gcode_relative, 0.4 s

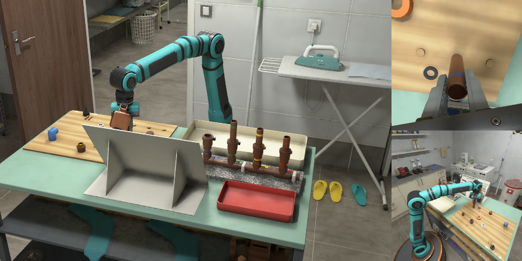R 751 98 970, 0 0 -100, -80 60 0, 24. Base. Camera 1664 1472 1811, -61 -65 -46, -73 68 2

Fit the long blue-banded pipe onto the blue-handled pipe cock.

G91 G1 X-37.1 Y65.2 Z44.9 A0.0 B0.0 C0.0 S0.0
